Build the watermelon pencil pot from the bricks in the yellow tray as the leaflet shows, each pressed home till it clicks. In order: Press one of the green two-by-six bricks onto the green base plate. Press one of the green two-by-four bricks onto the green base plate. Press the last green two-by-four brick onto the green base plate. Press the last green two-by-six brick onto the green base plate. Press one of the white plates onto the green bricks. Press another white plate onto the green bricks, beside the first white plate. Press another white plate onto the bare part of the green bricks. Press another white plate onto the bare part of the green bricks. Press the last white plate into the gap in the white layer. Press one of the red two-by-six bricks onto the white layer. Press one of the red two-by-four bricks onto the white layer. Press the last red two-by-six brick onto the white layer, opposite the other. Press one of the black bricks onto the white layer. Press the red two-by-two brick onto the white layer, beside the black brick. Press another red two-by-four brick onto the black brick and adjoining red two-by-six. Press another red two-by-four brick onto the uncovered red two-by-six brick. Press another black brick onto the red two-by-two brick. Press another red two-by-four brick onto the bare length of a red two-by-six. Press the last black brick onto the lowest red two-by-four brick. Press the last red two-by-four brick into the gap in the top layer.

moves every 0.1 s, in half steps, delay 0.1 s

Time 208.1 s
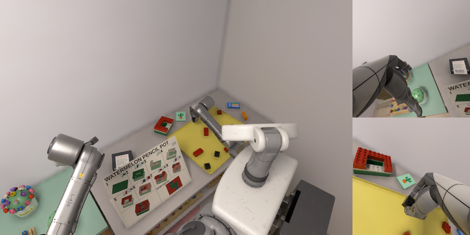C543 R527755520501600500450501587015t515528634i516571635m507548568r489547560e590746439 L404669362500600500579500438104t509510633i525388635m506387635r489387631e422662269

R408492486500464502500t501524493
R406492486500464502500t501524493
R406490486500462502500t501524493
R406490486500462502500t501524493
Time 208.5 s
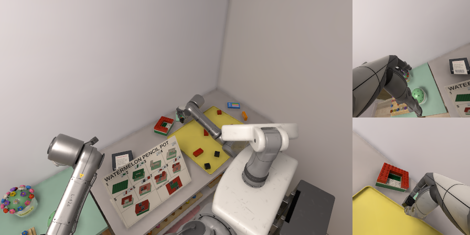C543 R506754517501600500428501569015t515528634i516571635m507548568r489547560e581742445 L404669362500600500579500438104t509510633i525388635m506387635r489387631e422662269

R406494486500464502500t501524493
R414502486500466502500t501524493
R426510488500470502500t501524493
R452518493500480502500t501524493
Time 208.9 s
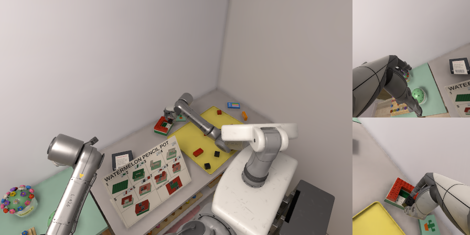C543 R486754514501600500412501547015t515528634i516571635m507548568r489547560e571735450 L403669362500600500579500438104t509510633i525388635m506387635r489387631e422662269

R480522497t501524493
R496514500500498502500t501524493
Rt501524493
Rt501524493
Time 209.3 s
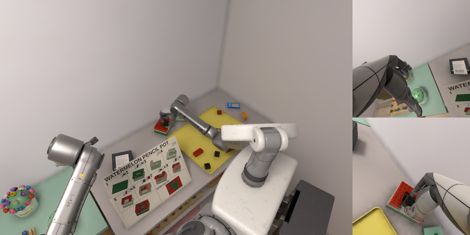C543 R481758514501600499409501541015t515528634i516571635m507548568r489547560e567734451 L404669362500600500579500438104t509510633i525388635m506387635r489387631e422662269

Rt500524492
Rt500524492
Rt500524493
Rt500524493
Rt500524493
Rt500524493
Rt500524493
Rt500524492
Rt500524492
Rt500524493
Rt500524493
Rt500524493
Rt500524493
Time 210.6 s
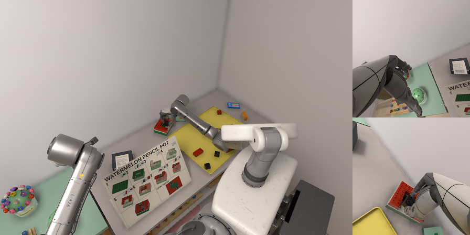C543 R481758514500600500409500541015t515528634i516571635m507548568r489547560e567734451 L404669362500600500579500438104t509510633i525388635m506387635r489387631e422662269

R504500498502494502500t500524493
R506500496504482502500t500524492
R506502496506474502500t500524492
R506502494506472504500t500524492
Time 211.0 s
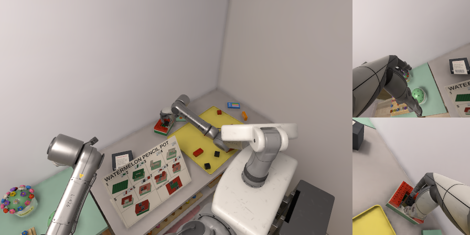C543 R482758513499600502406499533015t515528634i516571635m507548568r489547560e568734451 L404669362500600500579500438104t509510633i525388635m506387635r489387631e422662269

R506504496504478502500t500524493
R504506498t499524493
R502510498t499524493
R500516496t499524493
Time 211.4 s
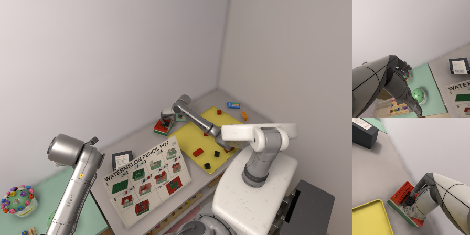C543 R482760513498600504402497521015t515528634i516571635m507548568r489547560e571733453 L404669362500600500579500438104t509510633i525388635m506387635r489387631e422662269

R500516496t499524493
R502516494t499524492
R502512496t499524492
R500508498t499524492
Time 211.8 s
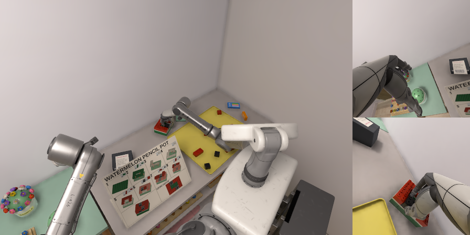C543 R482764512498600504402497521015t515528634i516571635m507548568r489547560e571734451 L404669362500600500579500438104t509510633i525388635m506387635r489387631e422662269

Rt499524493
R502500498t499524493
Rt499524493
Rt499524493
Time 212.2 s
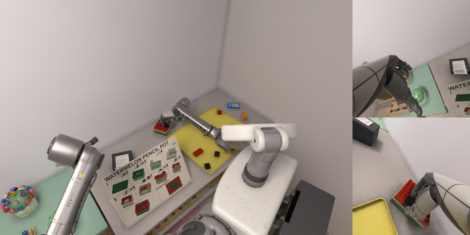C543 R482764512498600504402497521015t515528634i516571635m507548568r489547560e571735451 L404669362500600500579500438104t509510633i525388635m506387635r489387631e422662269

Rt499524493
Rt499524492
Rt499524492
Rt499524493
Rt499524493
Rt499524493
R502496498t499524493
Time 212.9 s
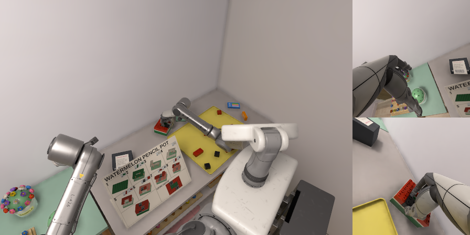C543 R482764512498600504402497521015t515528634i516571635m507548568r489547560e571735451 L404669362500600500579500438104t509510633i525388635m506387635r489387631e422662269

R500496498t499524492
R500496500t499524492
R500498500t499524492
R500500500t499524493
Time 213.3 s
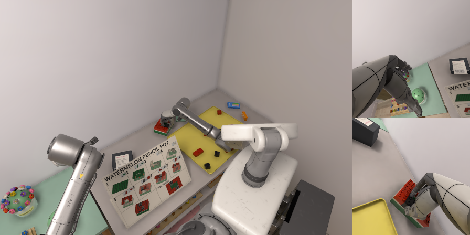C543 R482764512498600504402497521015t515528634i516571635m507548568r489547560e571735451 L404669362500600500579500438104t509510633i525388635m506387635r489387631e422662269

R500502500t498524493
Rt498524493
R502500498t498524492
Rt498524492
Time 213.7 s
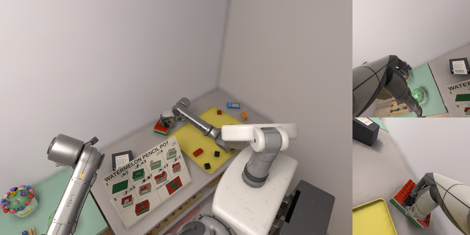C543 R481764512498600504402497521015t515528634i516570635m507548568r489547560e571734451 L404669362500600500579500438104t509510633i525388635m506387635r489387631e422662269

Rt498524492
Rt498524493
Rt498524493
Rt498524493
Rt498524493
R502502498t498525492i504476491
R502506498t498525492
R502510500t498525492
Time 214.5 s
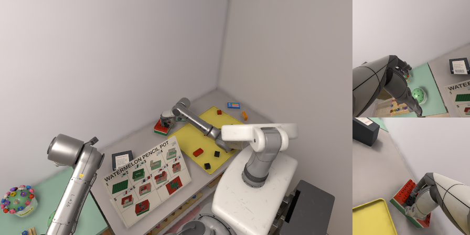C543 R481765512498600504402497521015t515528634i516571635m507548568r489547560e571735451 L404669362500600500579500438104t509510633i525388635m506387635r489387631e422662269

R502514500t498525492
R502518498t498525492i504476492
R502520500500500500500t498525492
R502518500t498526492
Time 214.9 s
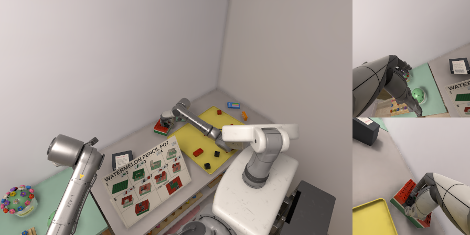C543 R481765512498600504402497521015t515528634i516570635m507548568r489547560e571735451 L404669362500600500579500438104t509510633i525388635m506387635r489387631e422662269

R502518498t498525492
Rt498525492
Rt502525493
Rt502525493
Rt502525493
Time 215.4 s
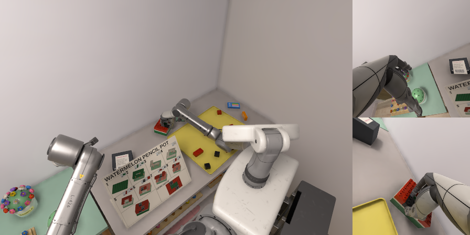C543 R481766512497600505402496521016t515527634i516570635m507548568r489547560e571735451 L404669362500600500579500438104t509510633i525388635m506387635r489387631e422663269

Rt502525493
Rt502525493
Rt502525493
R504512498t501513497i502488497
R504502498t500501500i500499500
R502496498t500499500i500501500
hold
Rt500500499
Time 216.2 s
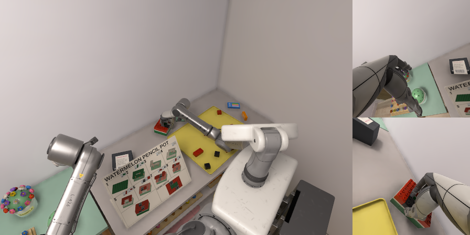C543 R481765512498600504402497521019t514525634i516572635m507548568r489547560e571735451 L403669363500600500579500438104t509510633i525388635m506387635r489387631e422663269

R504496500t500499500i500501500
R502490500t499496500i500505500m500500501r500500501
R502478500i500507500m500499506r500498505
R512464504500504500500r500499505
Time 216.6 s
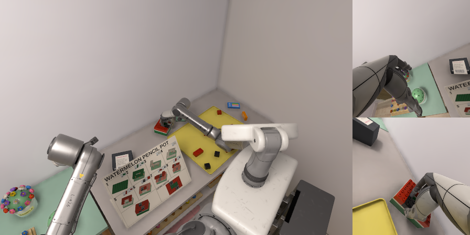C543 R481764512498600504402497521023t514523634i516575635m507548569r489547561e571735451 L404669362500600500579500438104t509510633i525388635m506387635r489387631e422662269

R530450511500510500500t500500501m500500507r500499506
R553454521498518502500t500499500i500502500m500500506r500499505
R579476534498528502500t500499500m500500505r500498505e534508497
R595494544498536500500e540514491
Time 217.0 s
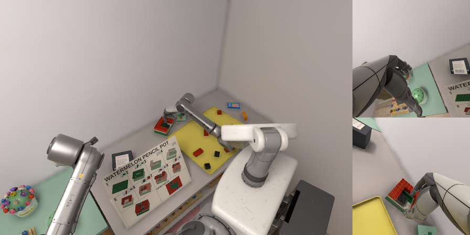C543 R490755516497600504405496532026t514521634i516580635m507547578r489545568e575734453 L404669362500600500579500438104t509510633i525388635m506387635r489387631e422662269

R597502544498538500500r500499502e542514491
R599504545498536500500m499500501e542512491
R599504545498536500500
R597504545498536500500m500500501
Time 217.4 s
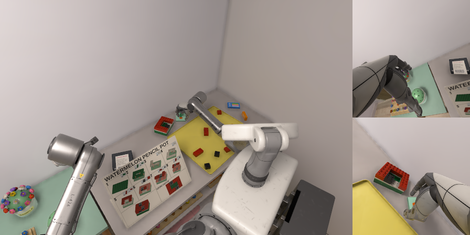C543 R511756526497600503418496557027t514521634i516581635m507547580r489543571e585737450 L404669362500600500579500438104t509510633i525388635m506387635r489387631e422662269

R597504545498536498500
R597504543500538498500
R597504543500538498500
R597504543498536498500
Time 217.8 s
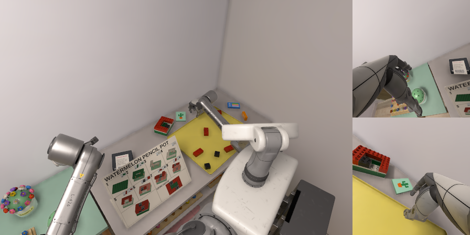C543 R532757536498600502437497578027t514521634i516581635m507547580r489543571e594739449 L404669363500600500579500438104t509510633i525388635m506387635r489387631e422662269

R597502545498536500500
R597504545500536500500
R597504543500536498500
R597502543500538498500
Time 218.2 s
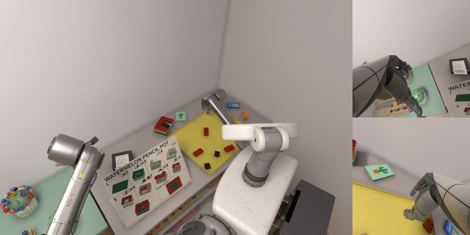C543 R554758546498600501460499592027t514521634i516581635m507547580r489543571e600738449 L404669363500600500579500438104t509510633i525388635m506387635r489387631e422662269

R597502543500538498500
R591508542500534498500
R581518538500530498500
R561524526500524498500
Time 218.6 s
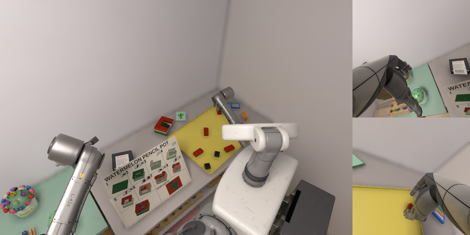C543 R574760556499600500486500599027t514521634i516581635m507547580r489543571e604736451 L404669363500600500579500438104t509510633i525388635m506387635r489387631e422662269

R532526513500514498500
R510518502
R502508498
hold
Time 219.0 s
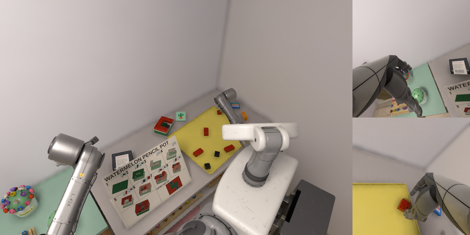C543 R581765559500600500495500600027t514521634i516581635m507547580r489543571e604735451 L404669363500600500579500438104t509510633i525388635m506387635r489387631e422662269

R500498498
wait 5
R500496496
hold
hold
R500498498
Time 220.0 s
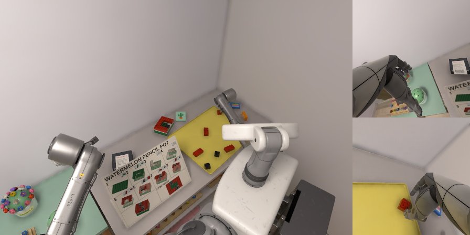C543 R581765559500600500495500600027t514521634i516581635m507547580r489543571e604735451 L404669363500600500579500438104t509510633i525388635m506387635r489387631e422662269

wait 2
R500506498
R500514498
R500522498
R500526500t500501500i500499500
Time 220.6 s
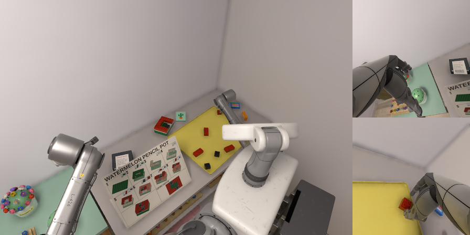C543 R581767559500600500495500600027t514521634i516581635m507547580r489543571e604735451 L404669363500600500579500438104t509510633i525388635m506387635r489387631e422662269

R502524500t501504500i500496500
R502518498
R500508496t501504500i500496500
Rt500503500i500496500
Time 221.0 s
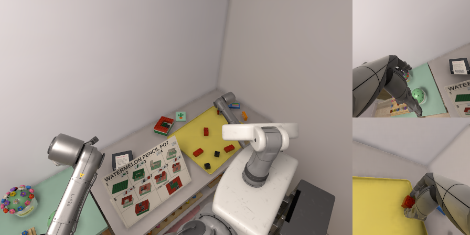C543 R581772559500600500495500600022t514524634i516578635m507547580r489543571e603736450 L404669363500600500579500438104t509510633i525388635m506387635r489387631e422662269

R500498498t500503500i500496500
Rt500503500i500496500
Rt501503500i500496500
R502496498t501503500i500495500
R502486498i500496499
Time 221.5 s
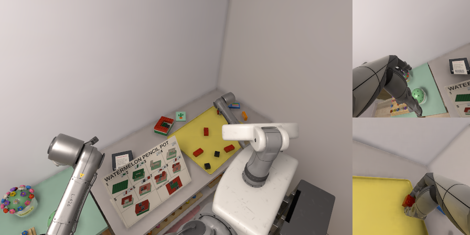C543 R580773559500600500495500600017t515527634i516573636m507547580r489543571e603737450 L404669363500600500579500438104t509510633i525388635m506387635r489387631e422662269

R498472498500498500500t501512497i502488496m500500497r500500498
R488450494500496500500t502521494i503480493r500500497
R476436487500492500500t502524493i503478493m500500496r500500497
R449448477500482500500t502524493i503478493m500500497r500500497
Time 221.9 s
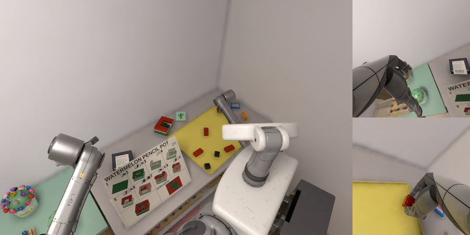C543 R579765558500600500493500600014t515528634i517571635m507547578r489543569e604736451 L404669363500600500579500438104t509510633i525388635m506387635r489387631e422662269

R419468466500472500500t502524493m500500497r500500497
R407482462500468500500t502524493m500500497r500500497
R403486459500468500500t502524492m500500497r500501497
R405490460498468502500t502524492m500500497r500501497
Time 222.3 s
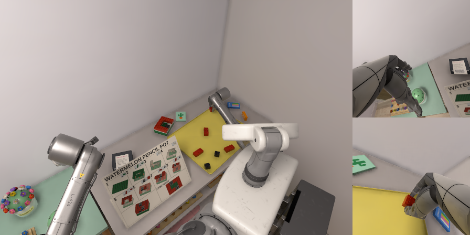C543 R562759551501600500473500596014t515529634i516571635m507547574r489544565e601736451 L404669363500600500579500438104t509510633i525388635m506387635r489387631e422662269

R405490460498466502500t502524492m500500497r500501497
R405490460500466502500t502523493i504477492m500500497
R405490460500468502500t501523493m500500497r500501498
R405490460498468500500t502523493m500501498
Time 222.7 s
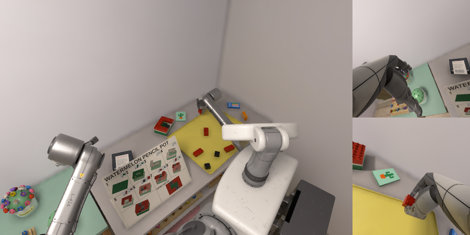C543 R540757543500600500450500587014t515529634i516571635m507547570r489545562e595737450 L404669363500600500579500438104t509510633i525388635m506387635r489387631e422662269

R405490460498468500500t502523493m500501498r500502499
R407490462500468502500t502523493
R405488462500468502500t502523493
R405490460500468502500t502523493
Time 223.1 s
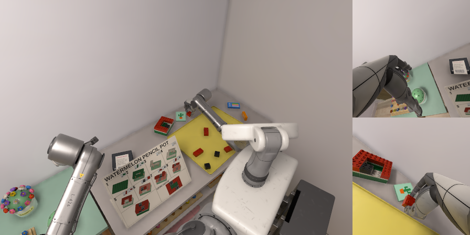C543 R519755534501600500430500572014t515529634i516571635m507548568r489547560e587736452 L404669363500600500579500438104t509510633i525388635m506387635r489387631e422662269

R407490460500468502500t502523493
R407490460500466502500t502523493
R409490462500468500500t502523493
R417500464498472500500t501523493
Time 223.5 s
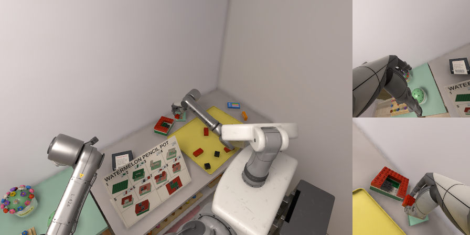C543 R498754526501600500415500552014t515529634i516571635m507548567r489547560e577733454 L404669362500600500579500438104t509510633i525388635m506387635r489387631e422662269

R429510470498476502500t501523493
R456518481500484502500t501523493
R482520490t501523493
R498512496500498502500t501523493
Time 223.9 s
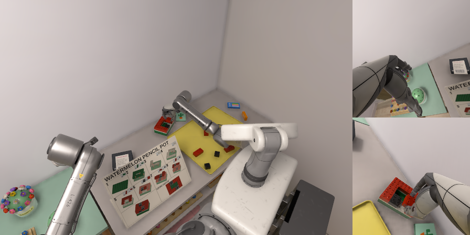C543 R485757521501600500408501539014t515529634i516571635m507548567r489547560e568730455 L403669362500600500579500438104t509510633i525388635m506387635r489387631e422662269

Rt501523493
Rt501523493
Rt501523493
Rt501523493
Rt501523493
Rt501523493
Rt501523493
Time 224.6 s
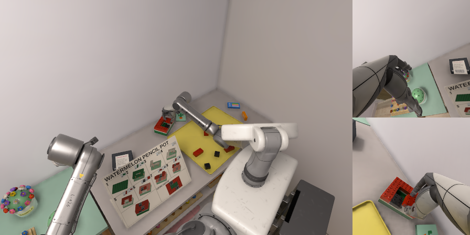C543 R485758520500600499408500538014t515529634i516571635m507548567r489547560e568731454 L404669362500600500579500438104t509510633i525388635m506387635r489387631e422662269

Rt501523493
Rt501523493
Rt501523493
R502500500t501523493
Rt501523493
Rt501523493
Rt501523493
Rt501523493
R502498498506500498500t501523493
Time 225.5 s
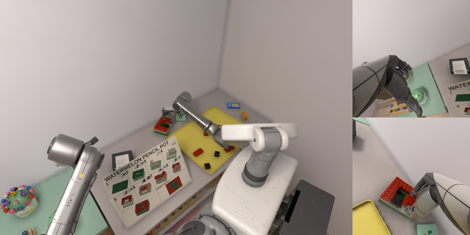C543 R485758521500600499408500538014t515529634i516571635m507548567r489547560e568731454 L404669362500600500579500438104t509510633i525388635m506387635r489387631e422662269

R502502494514500492500t501523493
R502506492514500492500t501523493
R502508496508500496500t501523493
R502508500t501523493
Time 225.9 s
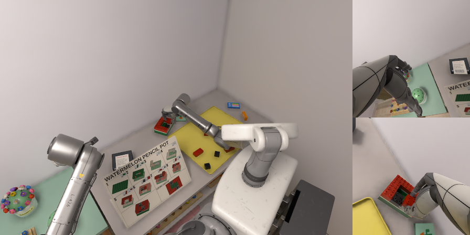C543 R485759520504600508408501538014t515529634i516571635m507548567r489547560e569732453 L404669362500600500579500438104t509510633i525388635m506387635r489387631e422662269

R502508500t501523493
R502506500t501523493
Rt501523493
R502498498t501523493
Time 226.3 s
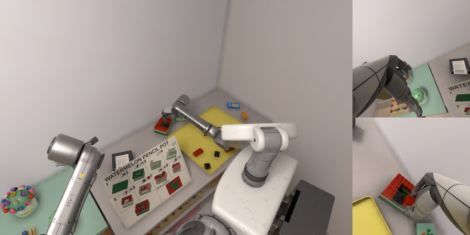C543 R485761520505600508408501538014t515529634i516571635m507548567r489547560e569733452 L404669362500600500579500438104t509510633i525388635m506387635r489387631e422662269

Rt501523493
Rt501523493
Rt501523493
Rt501523493
Rt501523493
Rt501523493
Rt501523493
R502498496500502500500t501523493
Rt501523493
R500500496t500523493
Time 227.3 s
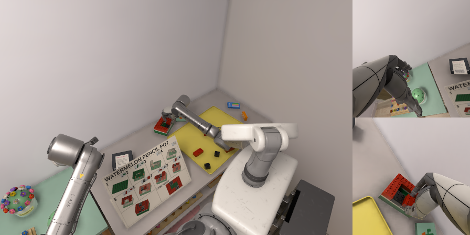C543 R485761520505600508408501539014t515529634i516571635m507548567r489547560e569733452 L404669362500600500579500438104t509510633i525388635m506387635r489387631e422662269

R500500498498500502500t500523493
R502502500492500506500t500523493
R504504502488500506500t500523492
R504506502490500504500t500523492
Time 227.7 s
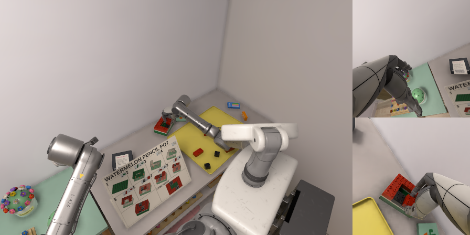C543 R485762520502600504408501539014t515529634i516571635m507548567r489547560e569733452 L404669362500600500579500438104t509510633i525388635m506387635r489387631e422662269

R502506502494500502500t500523493
R502508500498500502500t500523493
R502508500t500523493
R502508498t500523493
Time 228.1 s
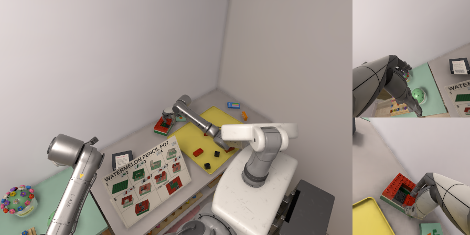C543 R485764520501600500408501539014t515529634i516571635m507548567r489547560e569732453 L404669362500600500579500438104t509510633i525388635m506387635r489387631e422662269

R502504498t500523493
Rt500523493
Rt500523493
Rt500523493
Rt500523493
Rt500523493
Rt500523493
Rt500523493
Rt500523493
R502502500t500524492
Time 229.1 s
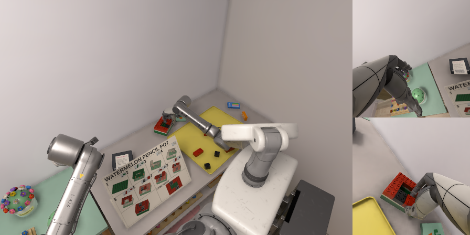C543 R485765520501600500408501539014t515529634i516571635m507548567r489547560e569733452 L404669362500600500579500438104t509510633i525388635m506387635r489387631e422662269

R502506500t500524492i504476491
R502510498t500524492
R502514498t500524492
R502518500t500524492i504477492
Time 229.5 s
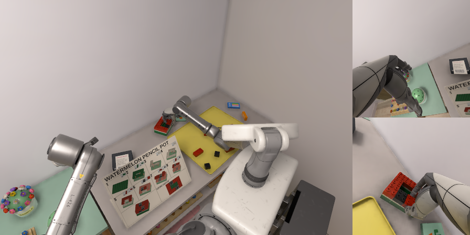C543 R485765520500600500408500539014t515529634i517571635m507548567r489547560e569733452 L404669362500600500579500438104t509510633i525388635m506387635r489387631e422662269

R502516500t500524492
R502518498t500524492
Rt500524493
R502520498t500524493
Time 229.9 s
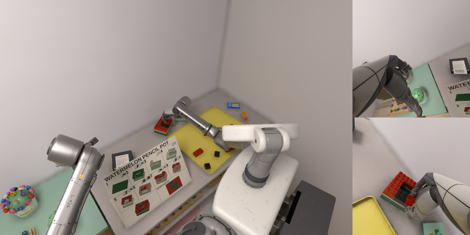C543 R485766520500600501408500539014t515529633i518570635m507548567r489547560e569733452 L404669362500600500579500438104t509510633i525388635m506387635r489387631e422662269

Rt500524493
Rt502524493
Rt502524493
Rt502524493
Rt502524493
Rt502524493
R502512498t501513497i501488497
R502502498t500501500i500499500
R502496498t500499500i500501500
hold
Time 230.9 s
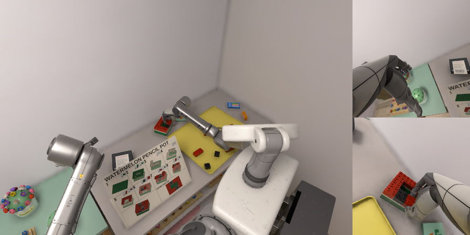C543 R485766520501600500408501539016t515528634i518571635m507548567r489547560e569733452 L403669362500600500579500438104t509510633i525388635m506387635r489387631e422662269

Rt500500499
R504496498t500499500i500501500
R502490498t500496500i501504500
R502482498i501504500
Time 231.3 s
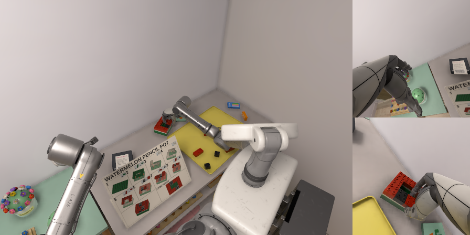C543 R485766520501600500408501539018t515526633i518573635m507548567r489547560e569733452 L404669362500600500579500438104t509510633i525388635m506387635r489387631e422662269

R508466498500498500500t500498500i500503500m500499502r500499502e494494506
R520448497t500499500i499502500m500499506r500498505
R544452491500494500500t499497500i498504500m500499509r500499506
R574472486500488500500m499499508r500499506
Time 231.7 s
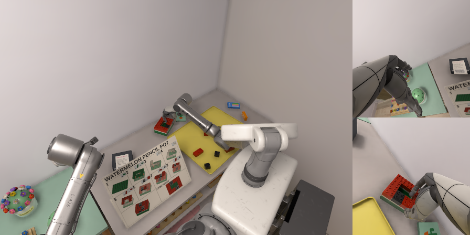C543 R487759520501600500408500538023t514523633i518577635m507547570r489546563e570732453 L403669362500600500579500438104t509510633i525388635m506387635r489387631e422662269

R594494482498486500500m499500506r500499505
R602502483498486500500r500498504
R600506483498486500500i500501500m500500502
R601508481498484500500m500500501
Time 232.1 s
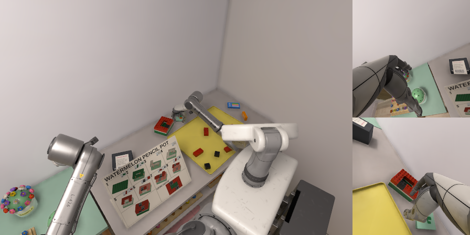C543 R505756517500600501405500530027t514520633i517580635m506547579r489544570e586736452 L404669362500600500579500438104t509510633i525388635m506387635r489387631e422662269

R601508481498484500500r500500501
R601508481498486500500e572506482
R600508483498486500500e571504480
R600510483498484498500e571498480
